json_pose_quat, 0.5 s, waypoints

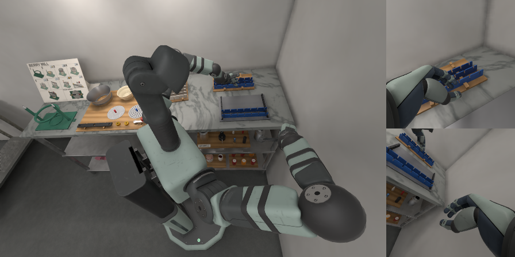R 482 -134 184, 15 9 -99, 85 49 17, 14, tips 13 26 105, 20 53 106, 5 52 106, -9 34 55. L 637 343 82, 47 -32 -82, -54 -84 2, 15, tips 12 -26 105, 20 -53 106, 5 -53 105, -8 -34 55. Base. Camera 20 -328 862, 21 55 -81, 85 -51 -13
{"right": {"position": [0.482, -0.134, 0.184], "rotation": [0.041, 0.497, 0.863, 0.074], "gripper": 0.014, "thumb": [0.013, 0.026, 0.105], "index": [0.020, 0.053, 0.106], "middle": [0.005, 0.052, 0.106], "ring": [-0.009, 0.034, 0.055]}, "left": {"position": [0.637, 0.343, 0.082], "rotation": [0.092, 0.916, -0.268, 0.284], "gripper": 0.015, "thumb": [0.012, -0.026, 0.105], "index": [0.020, -0.053, 0.106], "middle": [0.005, -0.053, 0.105], "ring": [-0.008, -0.034, 0.055]}, "base": [0.000, 0.000, 0.000]}

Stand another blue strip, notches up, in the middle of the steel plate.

{"right": {"position": [0.482, -0.133, 0.184], "thumb": [0.012, 0.026, 0.105], "middle": [0.005, 0.052, 0.105]}, "left": {"position": [0.681, 0.436, 0.074], "rotation": [0.086, 0.912, -0.282, 0.286], "thumb": [0.012, -0.025, 0.105], "index": [0.020, -0.052, 0.106]}}
